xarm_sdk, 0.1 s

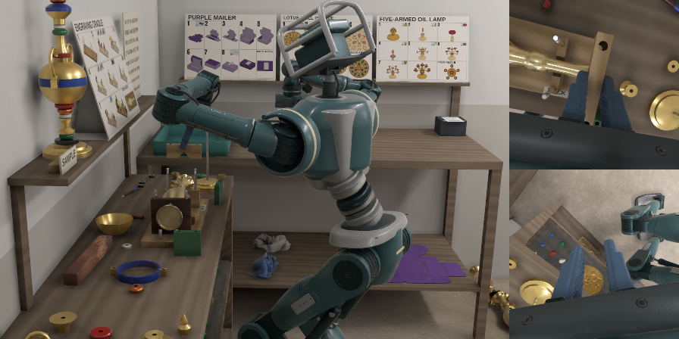R 320 -320 952, -2 0 -100, -100 0 2, 23. L 464 114 956, 31 19 -93, 53 -85 0, 15. Base. Camera -806 1755 1420, 51 -82 -25, -85 -53 1
right.set_servo_cartesian([320.4, -320.1, 951.8, 179.1, -0.2, -89.9])
right.set_gripper_position(180)
left.set_servo_cartesian([464.3, 113.5, 956.5, -179.9, -21.2, 31.8])
left.set_gripper_position(119)
base.move(0.0, 0.0, 0.0)

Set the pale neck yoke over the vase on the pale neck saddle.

right.set_servo_cartesian([320.5, -320.1, 951.8, 179.1, -0.2, -89.9])
left.set_servo_cartesian([455.9, 110.8, 957.5, -179.6, -20.6, 31.6])
left.set_gripper_position(3)
base.move(-0.2, 0.2, 0.0)
